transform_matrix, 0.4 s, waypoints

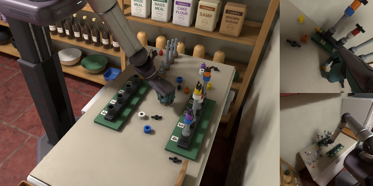R 600 29 31, 3 0 -100, 100 5 3, 5, tips 16 33 125, 16 63 125, 7 43 74, -10 40 66, -22 39 60. Base. Camera 870 -681 739, -36 66 -66, 88 48 0
matrix: -0.052 0.998 0.030 0.600 0.999 0.052 0.004 0.029 0.002 0.030 -1.000 0.031; gripper: 0.005; thumb: 0.016 0.033 0.125; index: 0.016 0.063 0.125; middle: 0.007 0.043 0.074; ring: -0.010 0.040 0.066; little: -0.022 0.039 0.060
base: 0.000 0.000 0.000

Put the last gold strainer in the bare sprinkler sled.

matrix: -0.052 0.998 0.029 0.592 0.999 0.052 0.005 0.032 0.003 0.030 -1.000 0.067; gripper: 0.000; thumb: 0.015 0.042 0.122; index: 0.016 0.053 0.123; middle: 0.007 0.043 0.071; ring: -0.010 0.040 0.063; little: -0.021 0.039 0.057
